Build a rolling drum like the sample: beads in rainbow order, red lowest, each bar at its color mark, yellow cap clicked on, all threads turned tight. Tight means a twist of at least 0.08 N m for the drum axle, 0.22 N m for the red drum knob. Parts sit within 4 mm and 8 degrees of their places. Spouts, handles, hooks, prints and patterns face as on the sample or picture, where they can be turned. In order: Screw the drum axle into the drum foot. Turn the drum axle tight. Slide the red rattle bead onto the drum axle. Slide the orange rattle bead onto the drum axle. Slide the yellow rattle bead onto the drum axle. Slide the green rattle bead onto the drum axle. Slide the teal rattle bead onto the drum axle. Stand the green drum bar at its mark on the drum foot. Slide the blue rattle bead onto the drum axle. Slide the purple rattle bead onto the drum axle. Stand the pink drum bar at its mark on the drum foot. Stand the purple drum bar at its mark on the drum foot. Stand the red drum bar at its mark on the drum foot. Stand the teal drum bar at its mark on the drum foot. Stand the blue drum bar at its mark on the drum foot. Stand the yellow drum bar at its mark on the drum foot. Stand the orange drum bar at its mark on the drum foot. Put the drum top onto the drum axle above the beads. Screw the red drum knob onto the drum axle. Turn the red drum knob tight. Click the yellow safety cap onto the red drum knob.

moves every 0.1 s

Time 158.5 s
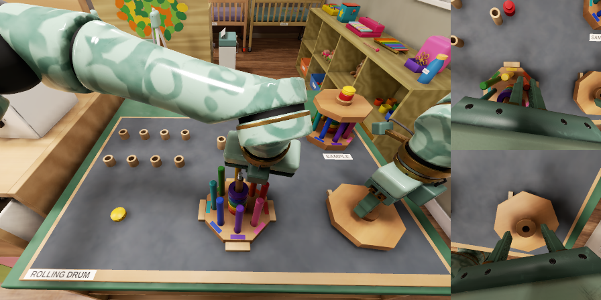C547 R577595299500600500591500541061e635531255 L517585313506593535598502478013e443518301 E500546

L500504500
hold
hold
R500506499
R500512499
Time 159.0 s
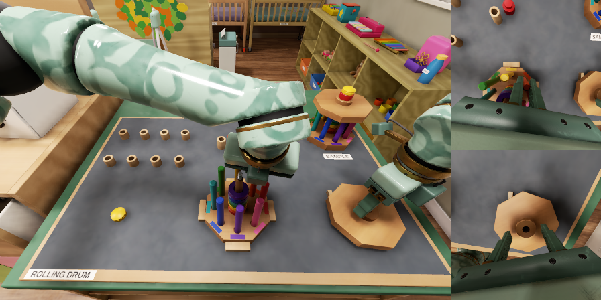C547 R577596299500600501591500541061e635532255 L517585313506593535598502478013e444518301 E500546

R500513499
R500509500
R500505500
hold
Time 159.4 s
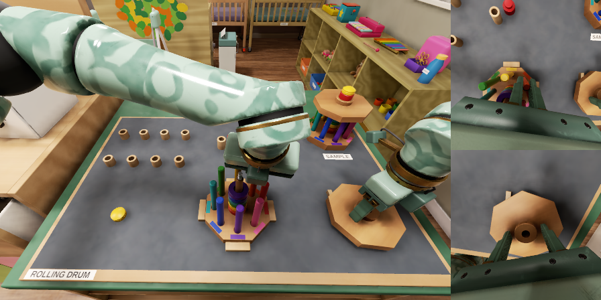C547 R578601299500600500591500541061e635533256 L517585313506593535598502478013e444518301 E500546

hold
hold
R500499499500500499460 L500501499500500500511
R500499499500500499460
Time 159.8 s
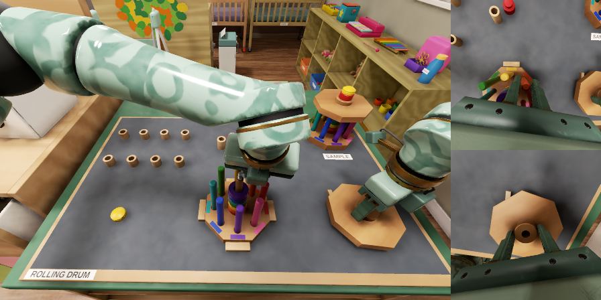C547 R578601299500600500591500541049e634533256 L517585313506593535598502478024e444518301 E500546

R499500500500500500460
R499500500500500500490 L500499500
R500500500500500500490 L500494500
R500500500500500500490 L500487500
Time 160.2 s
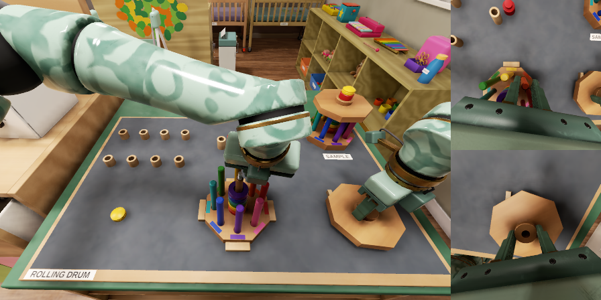C547 R577601299500600500591500541042e634533256 L517585313506593535598502478024e444518301 E500546

R500495500 L498476499
R500487499 L495464499499500500500
R497475499 L485462497498500500500
R493462500 L470471494496500501500
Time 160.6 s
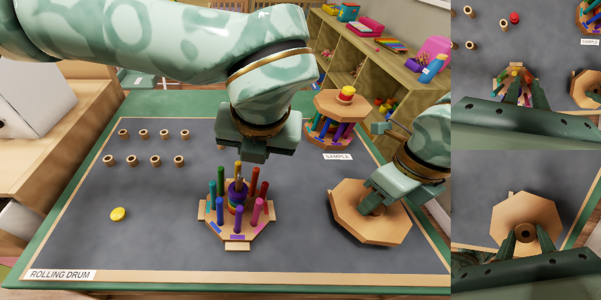C547 R577593299500600500591500541042e634531255 L512570312506594533598501478024e439510298 E500546

R485457501 L457485493495500501500
R475458501500499500500e487475517 L451499493494500501500
R466462501 L450510492493500502500
R461468502500498500500 L451516492493499502500
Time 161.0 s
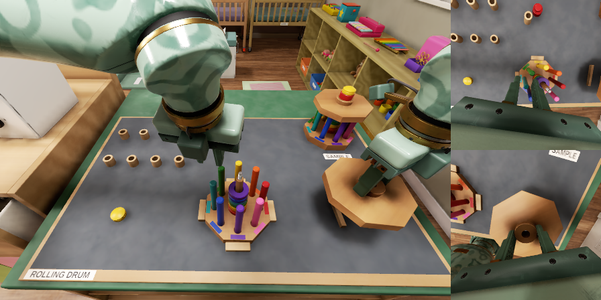C547 R565575300501600501591499542042e629521262 L492570309505597524598501478024e420510295 E500546

R457474502 L451518492493499502500
R454478502500498500500 L451519492494500502500
R452480502 L452518492494500502500
R452482502500498501500 L453518492494500502500
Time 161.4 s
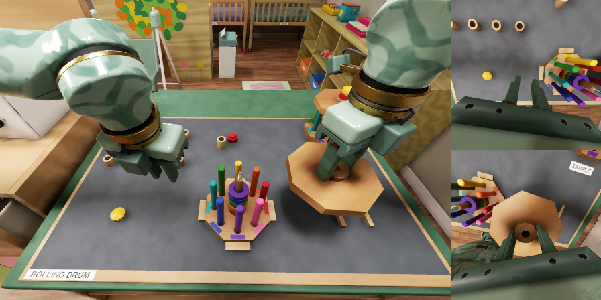C548 R547567300501600500590499544042e615512277 L473577306503599516598501479024e400517288 E500546

R452483502500498501500 L454518492494500502500
R452483503500498501500 L455519492494500502500e467510474
R453485503500498501500 L458520492494500502500
R454488502501498501500 L462521493495500502500
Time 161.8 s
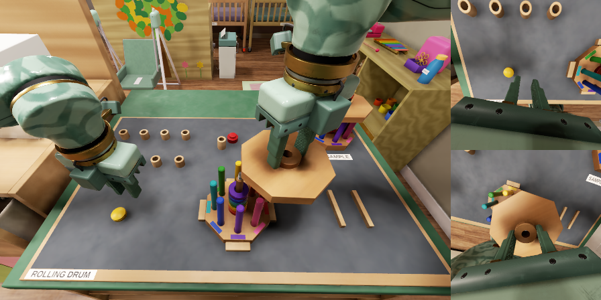C547 R526560302500600500588500547042e597506288 L453586303501600506598501478024e385522277 E500546

R457495502501498500500 L467523495496500501500
R462503502500498500500 L473526495497500501500
R472510502 L481525496498500501500
R486515502 L491520498
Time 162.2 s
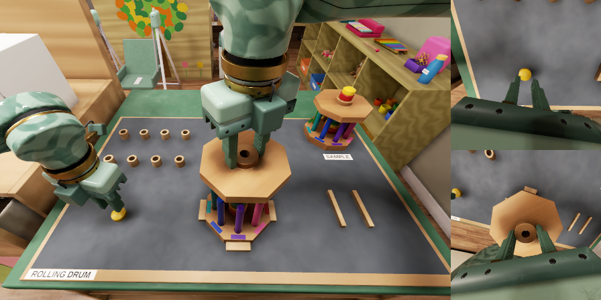C548 R509562302501600500587499550042e581505294 L441599300500600501598500478024e377529269 E500546

R496513501 L498512500
L500505500
hold
R500499499
hold
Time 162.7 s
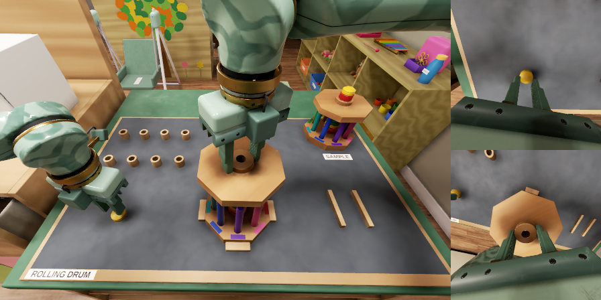C547 R508564303500600501587500549042e580508295 L440601300499600501598501478024e377531269 E500546

R501502499
R501507499501500501500
R500511499
R500511499
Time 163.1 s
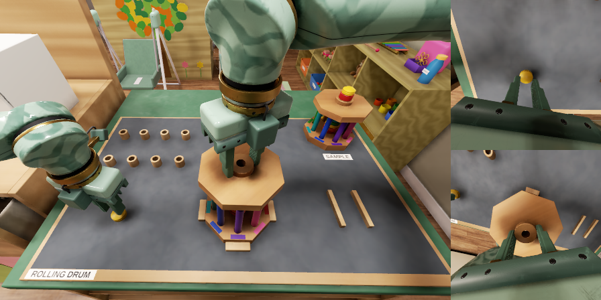C547 R508568303499600501587500549042e581509296 L440601300499600501598501478024e377531269 E500546

R500510499
R500508499
R500506500
R500504500
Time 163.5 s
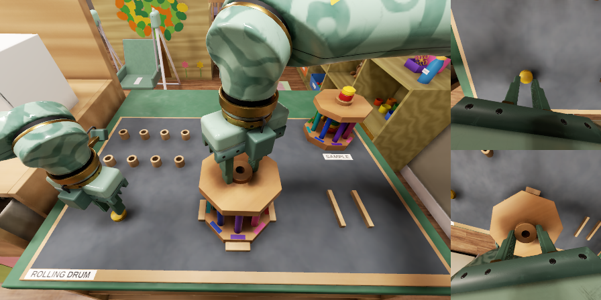C547 R508572303499600501587500549042e581512297 L440601300499600501598501478024e377531269 E500546

R500504500
R500504499
R500504499
R501505499
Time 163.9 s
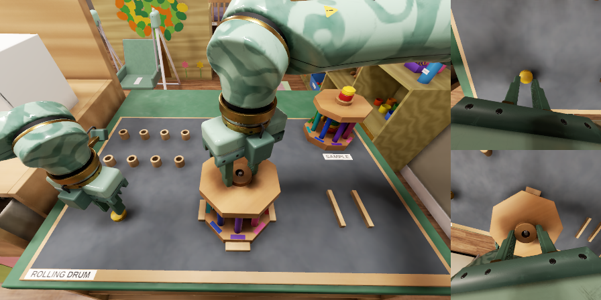C547 R508574303499600501587500549042e581513297 L440601300499600501598501478024e377531269 E500546

R501505499
R500504500
R500504500
R500504499
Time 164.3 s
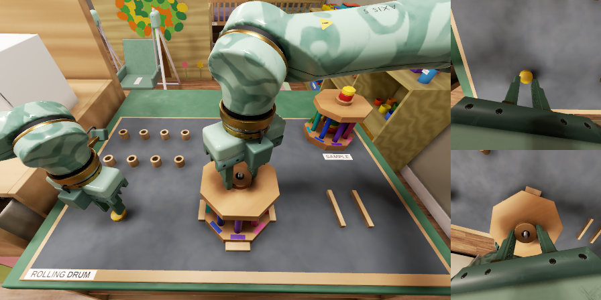C547 R508577303499600501587500549042e581514298 L440601300499600501598501478024e377531269 E500546

R500503499
hold
hold
hold
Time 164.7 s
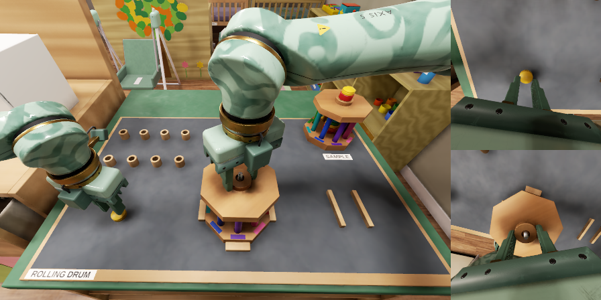C547 R508577303500600501587500549042e581515298 L440601300499600501598501478024e377531269 E500546

R500500500500500500512
hold
hold
R500492499
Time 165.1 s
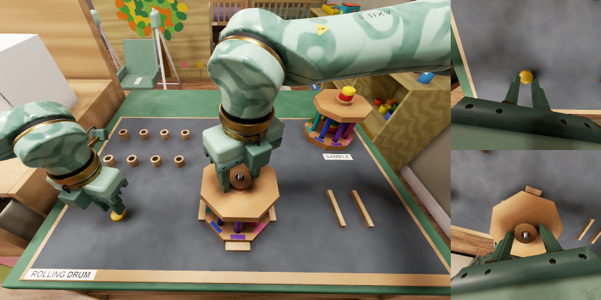C547 R508578303500600501587500549054e581515298 L440601300499600501598501478024e377531269 E500546

R500482500500498500500
R500477507500492500500
R500478517500486500500
R500485529500483500500
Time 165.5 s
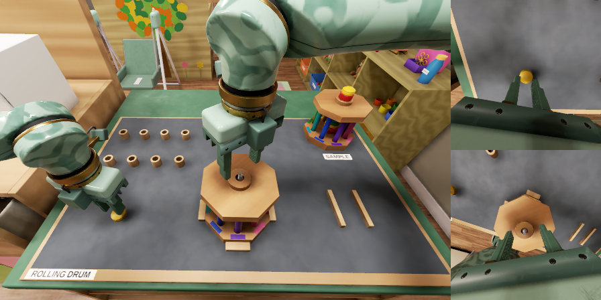C547 R508569307499600501581500559054e580510296 L440601300499600501598501478024e377531269 E500546

R499493538500482500500
R499499545501482500500
R499503549501482500500
R499507551500481500500
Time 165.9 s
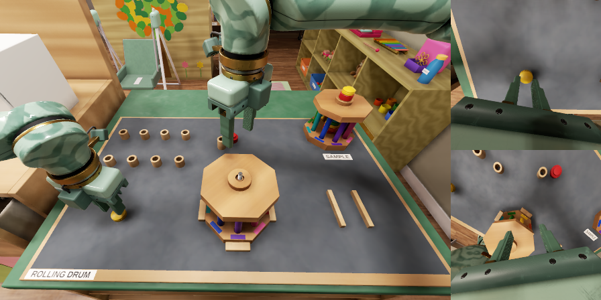C547 R508568326500600501561500579054e575510297 L440601300499600501598501478024e377531269 E500546

R499509552501481500500
R499512550501481500500
R499515547501481500500
R499521541501481500500
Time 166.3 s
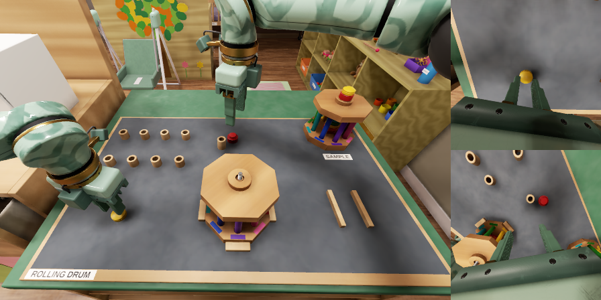C547 R508573347500600500536500593054e563515300 L440601300499600501598501478024e377531269 E500546

R500526535501482500500
R500530529501482500500
R499534523501482500500
R499536516501484500500
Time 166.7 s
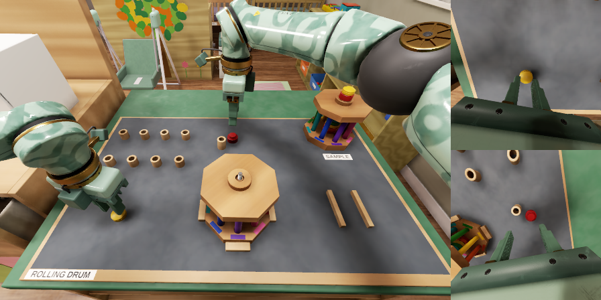C548 R508586361500600500509500600054e551527302 L440601300499600501598501478024e377531269 E500546

R500536510501486500500
R500531505501488500500
R499523502501492499500
R500513500501496499500
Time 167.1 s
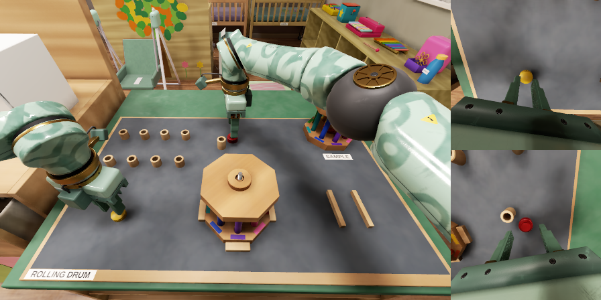C548 R508599363501600500491500600054e546536302 L440601300499600501598501478024e377531269 E500546

hold
hold
hold
R500504500500500501494
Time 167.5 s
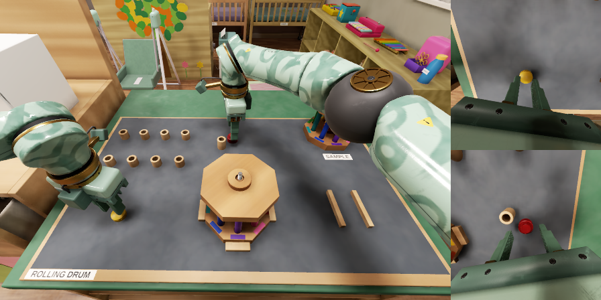C547 R508600363501600501490499599054e546537302 L440601300499600501598501478024e377531269 E500546

R500510500
R500514499
R500515499
R500512500
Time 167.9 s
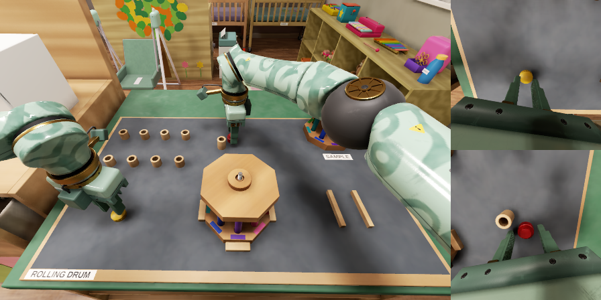C548 R508606363500600500490500599048e546540302 L440601300499600501598501478024e377531269 E500546

R500508499
hold
hold
R500499500
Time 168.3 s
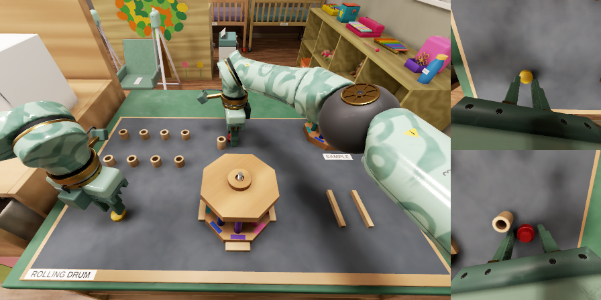C547 R508608363500600500490500599048e546541302 L440601300499600501598501478024e377531269 E500546

hold
hold
R500499499500500500460
R500499499500500500460
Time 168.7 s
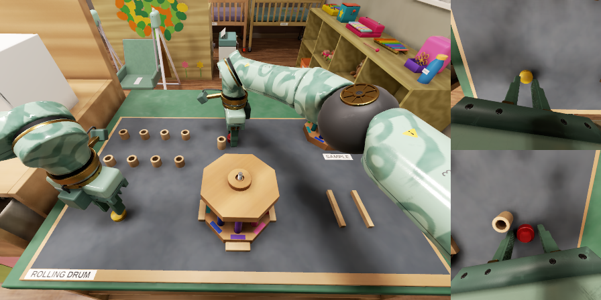C547 R508608363500600500490500599048e546542302 L440601300499600501598501478024e377531269 E500546

R501499500500500500460
R501500500501500500490
R500500499500500500490
R500499499500500500490
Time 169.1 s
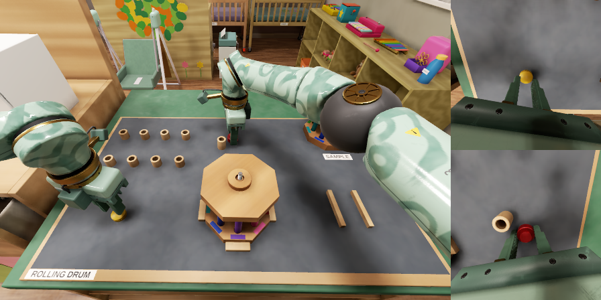C547 R508608363500600501490499599033e546541302 L440601300499600501598501478024e377531269 E500546

R500498500
R500490500500499500500
R500480499
R500468496500497500500
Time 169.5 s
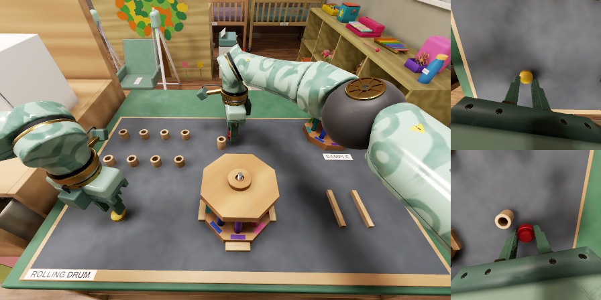C548 R508604363500600501489499599033e547539303 L440601300499600501598501478024e377531269 E500546

R500458492500493500500
R501454483500490500500
R501455475500488500500
R501461466499485500500
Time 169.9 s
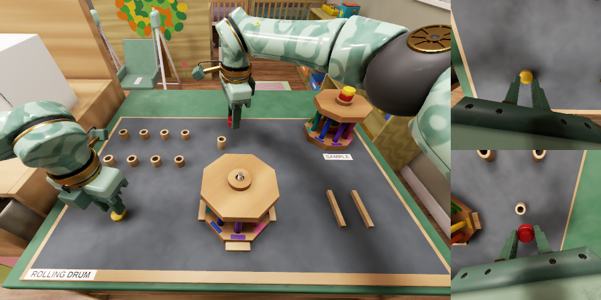C548 R508588358500600502478498597033e556524302 L440601300500600501598501478024e377531269 E500546

R501468458499483500500
R501475453499483500500
R501481451499483500500
R501485450499482500500
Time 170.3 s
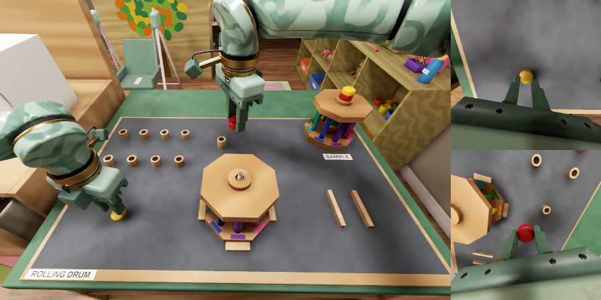C547 R508574338500600502451498587033e570512299 L440601300500600501598501478024e377531269 E500546

R501487449499482500500
R500488449499483500500
R500489451498483500500
R501491455498484500500
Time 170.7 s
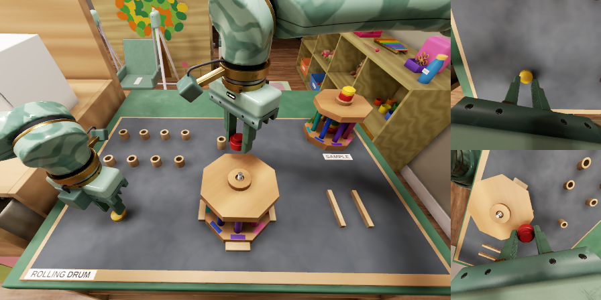C547 R508568316499600501430499571033e578507295 L440601300500600501598501478024e377531269 E500546

R501494460499486500500
R500501471499490500500
R500506483499494500500
R500505492
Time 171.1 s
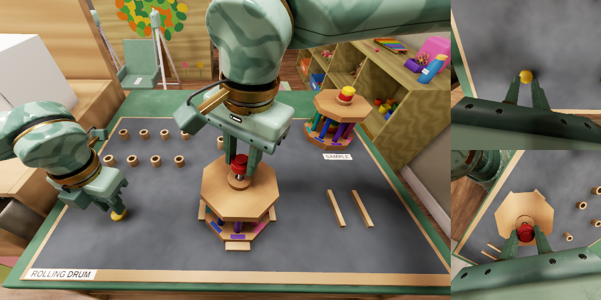C547 R508568303499600500419499559033e580506294 L440601300500600501598501478024e377531269 E500546

hold
hold
hold
R500504500
